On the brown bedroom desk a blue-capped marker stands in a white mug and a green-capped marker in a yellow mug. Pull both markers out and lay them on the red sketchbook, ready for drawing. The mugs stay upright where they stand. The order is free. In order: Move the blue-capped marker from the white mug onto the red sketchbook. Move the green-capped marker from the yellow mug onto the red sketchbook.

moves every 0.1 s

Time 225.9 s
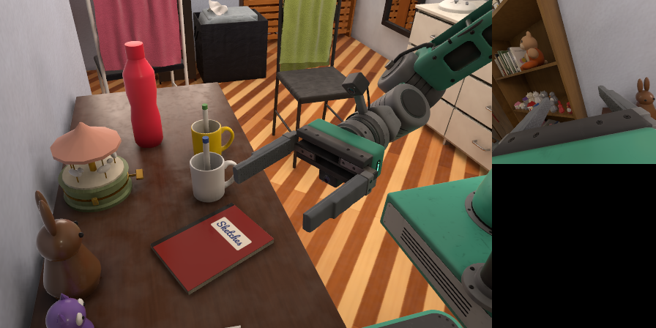C536 R507578335424507435435503576110e615513377

R500500500500500500460
R499502506501501499460
R498504515502503498460
R496509529504506495500
R494514544506509493460
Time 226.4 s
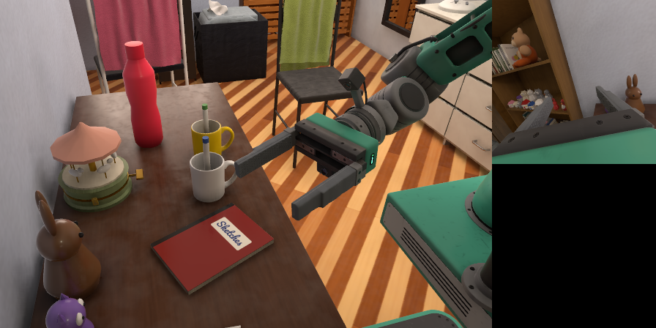C536 R506581344421513440440503580095e617512377

R492517554507511491460
R491519558507512490460
R491519558506512490460
R491519558506512490464
R491519558506512490500
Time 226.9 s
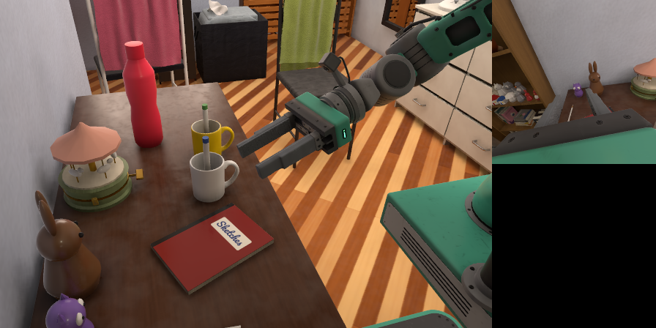C536 R501590374415533459458502591050e618510377

R490518559506513489500
R490519559505513489500
R490519559505513489500
R490520557504512488500
R490520557503512488500
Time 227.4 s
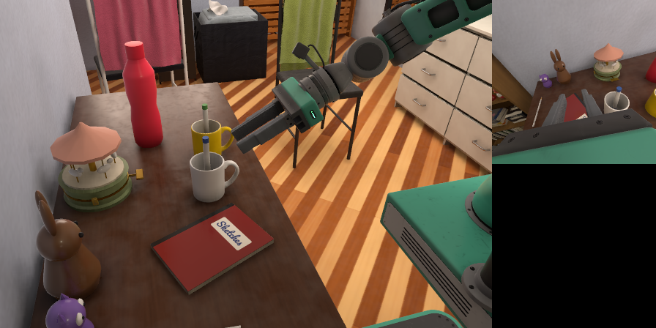C536 R497599401416550479476501597036e614510382

R489521557503512488500
R489522557503512488500
R488521553502512489500
R487521548502511489500
R488518535502509491500
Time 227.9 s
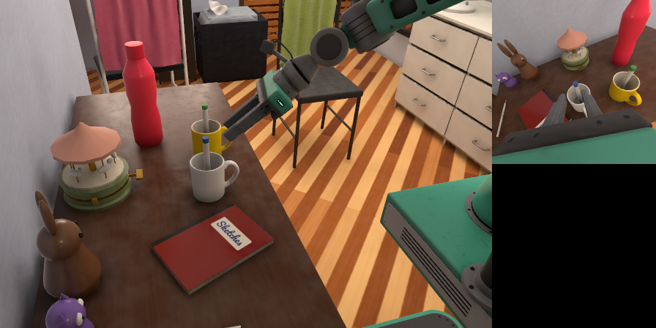C536 R490611431427568498498501600036e604512391

R490513522501507494500
R494508509501504497500
R497503503
hold
hold
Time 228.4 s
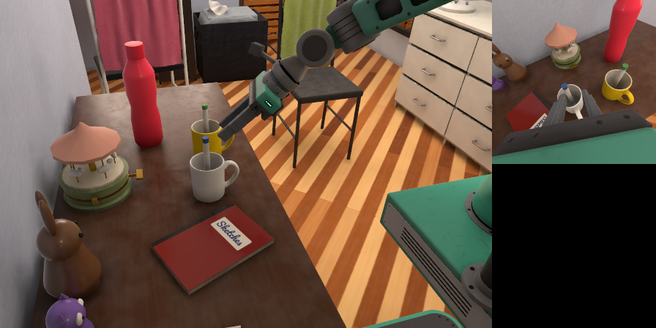C536 R488614435430571502502500600036e599514393

R499501498
R494507494
R488513490
R483517490
R482519491500500499500
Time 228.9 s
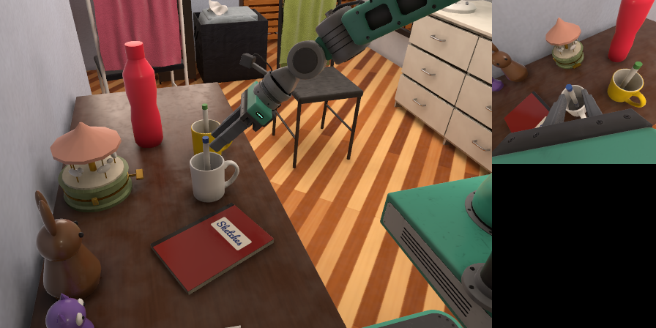C536 R483619432430571502502500600036e596516394

R485515495
R491509497
R496503499
R499501500
hold
R501500500500500500475
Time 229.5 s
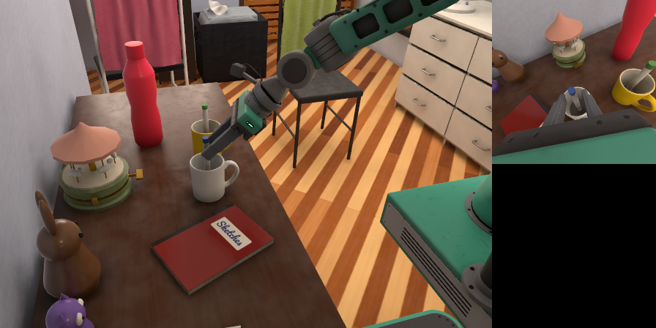C536 R479623430430572502502500600036e591518395

hold
hold
R500500501
hold
hold
hold
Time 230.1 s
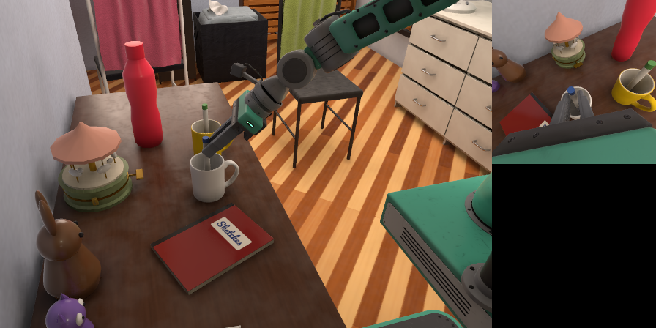C536 R479623430430572502502500600014e591518395

hold
R500500500500500500497
hold
hold
hold
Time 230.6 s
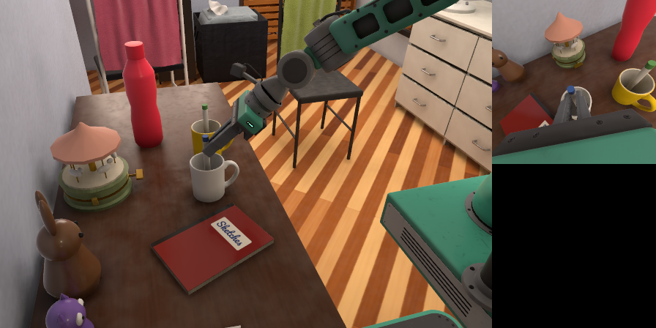C536 R479623430430572502502500600012e591518395

R500495500500500500497
R500488500
R500479500
R500473500
R500469500500500500497
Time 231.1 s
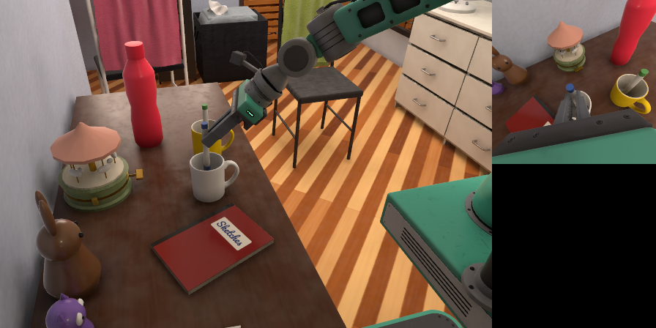C536 R479616430430572502502500600010e594516393

R500467500500500500506
R501467498
R502468495500499500506
R504473489503496500500
R506476483508490500500
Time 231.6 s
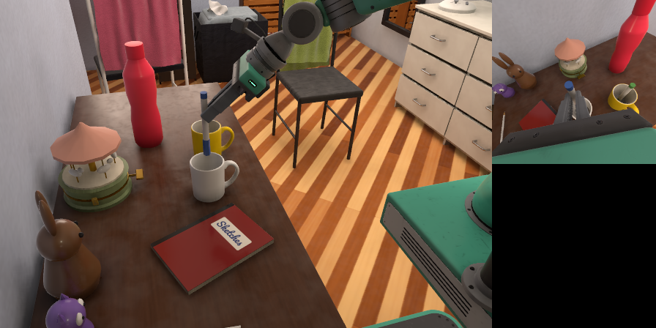C536 R480599428430572502500498600009e601511388

R509484477516481500500
R511492474523473500500
R511500472526469500500
R511505472527468500500
R510511473528467501506
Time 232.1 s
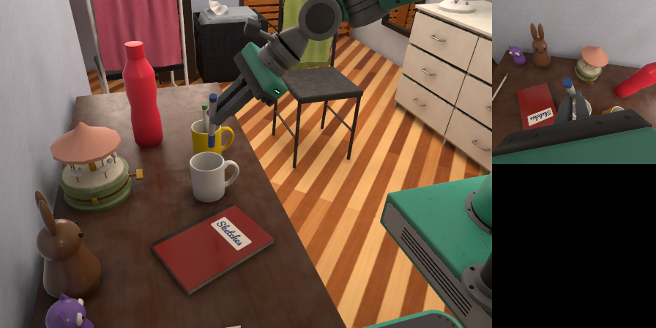C536 R485596415430571498458461582009e609508382

R510514475527468501500
R509516476527468501500
R509518476527468502500
R507519478527468503500
R507522479527467503500
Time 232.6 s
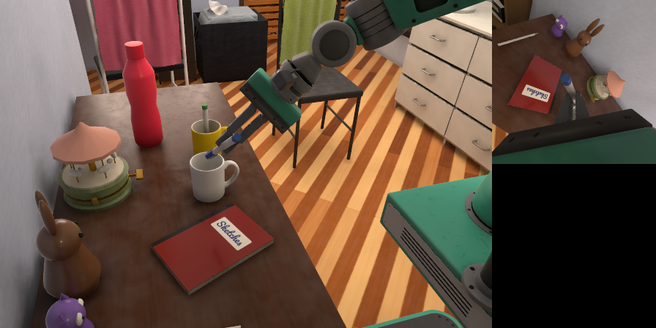C536 R490605402430571493429432519008e611509380

R507523480527467503506
R507524480527468503500
R506525481528468504506
R505526483527468505500
R505527484527468505500
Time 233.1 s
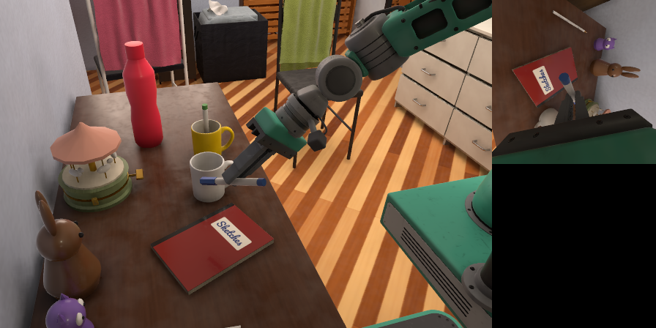C536 R493618392431571487445437446007e609511380

R505527486527469505506
R504529487527468506500
R504530488527467506500
R503530490527468507500
R503529492526469507500
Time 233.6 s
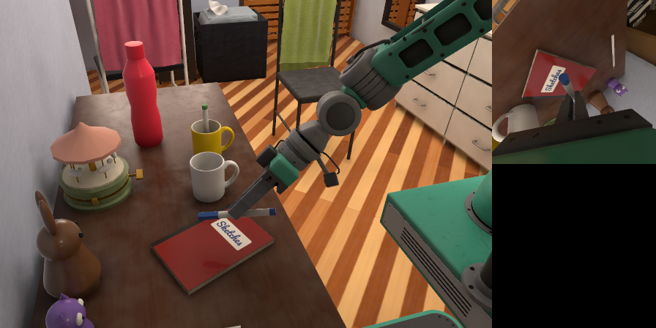C536 R495633386432571483495472404007e601516383

R502527494523473506500
R502522496518479505500
R501516498511487503500
R501510500505494501500
R500504500502498500500
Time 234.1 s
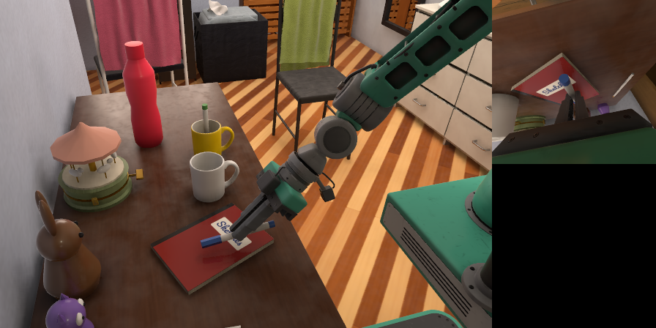C536 R496643384433571480528499404007e595521385

hold
hold
Re505506499
hold
hold
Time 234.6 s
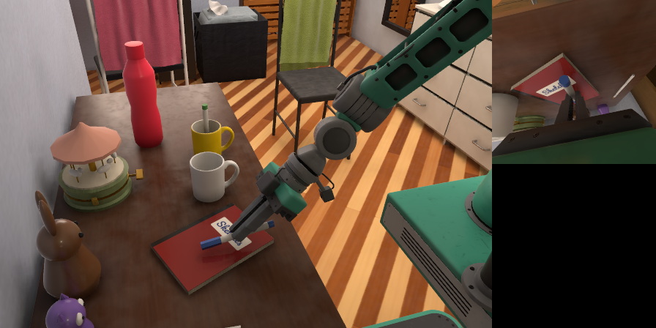C536 R496643384433572480528500404008e595521385

R487500497500500502500
R476502492499500504500
R473507491498500505500
R479512493498500506500
R488512496498500506500
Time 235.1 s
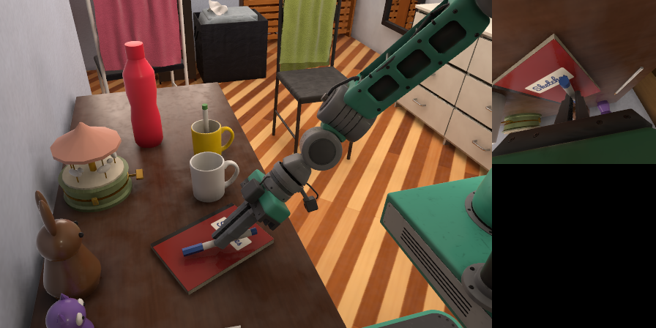C536 R487645381430568479528500404008e588526386

R495510498499500505529
hold
R500502500
hold
hold
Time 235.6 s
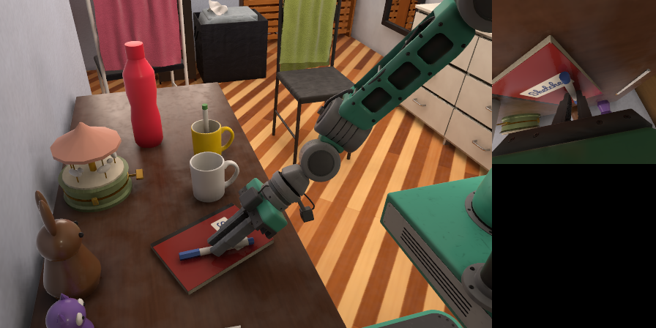C536 R484649380426564478528500404018e585529387

hold
hold
hold
hold
hold
R500492503e507497499
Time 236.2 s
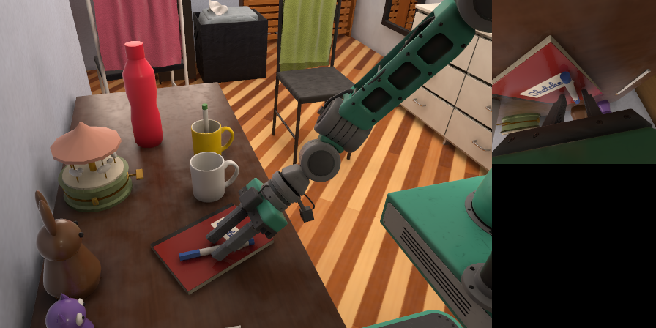C536 R485648380426564478528500404037e585529387

R500482507500501500500e512492498
R501472519500503500500e519486498
R501467530500507499500
R501468540500511498500
R500471545500514498500
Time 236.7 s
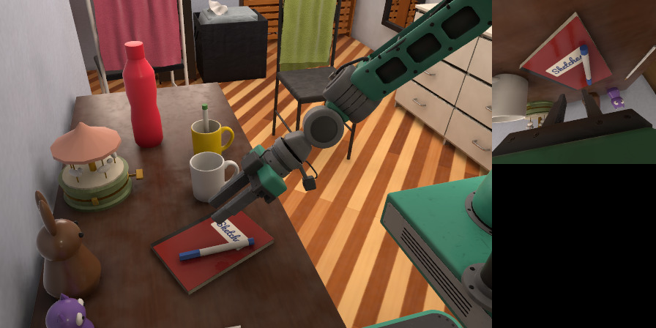C536 R485634394425565487517500401037e594522386

R501475549500515498500
R501477551500516498500
R501480551500516498500
R500481552501516498500
R500483552501515498500
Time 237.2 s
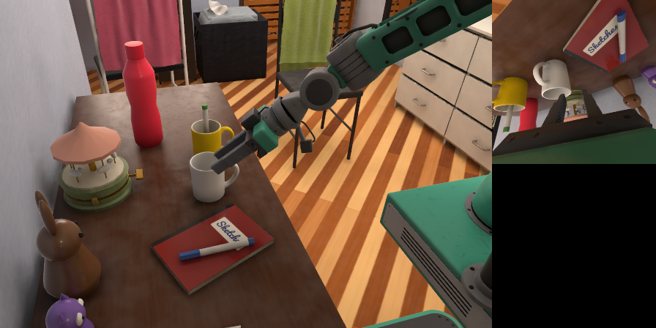C536 R485623421426567508489500401037e600518386

R500484552500515498500
R500485553500516498500
R499486554500516498500
R499488553500516498500
R499490553500516499500
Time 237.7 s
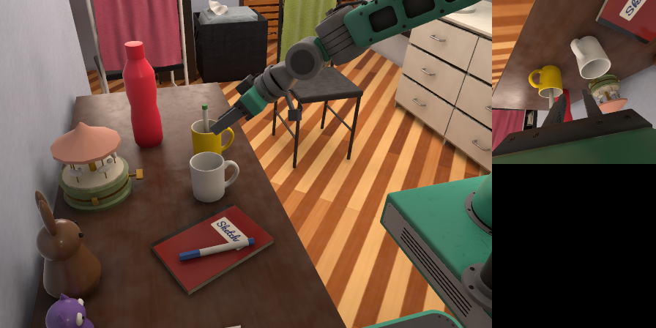C536 R485615448433570527462500407037e598517390

R497492550500515499500
R496496544500514499500
R495500532500511499500
R496502519500507499500
R497502508
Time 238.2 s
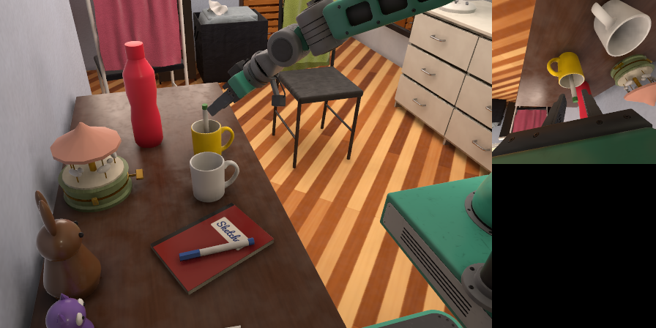C536 R483614465441571538446500416037e591521395

hold
hold
hold
R495506504
R489513507
R485519510
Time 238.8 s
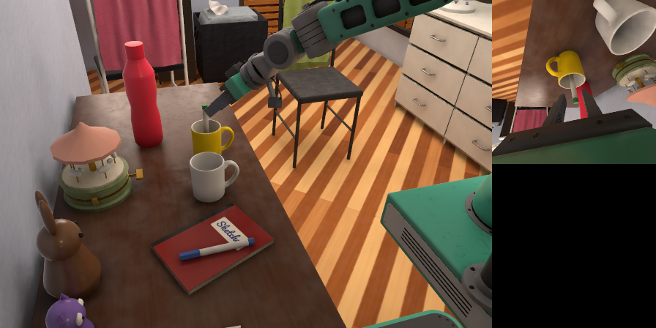C536 R480617467441571538446500416037e588523397

R485518510
R489513508
R493508505
R496503502
R499502500
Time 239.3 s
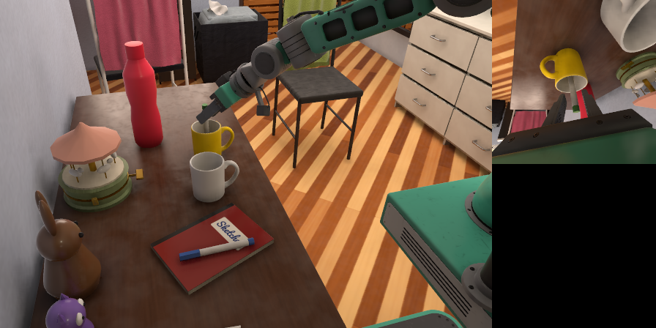C536 R475623471441571538446500416037e583528400

hold
R501500500500500500474
hold
hold
hold
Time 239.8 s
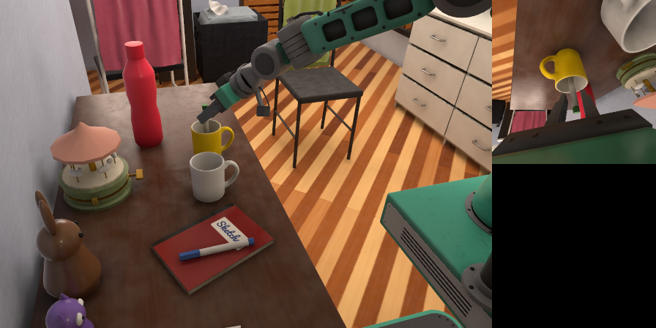C536 R475623471441571538446500416026e583528400

hold
hold
hold
hold
R500500500500500500497
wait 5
R500491500500500500496
R500480500
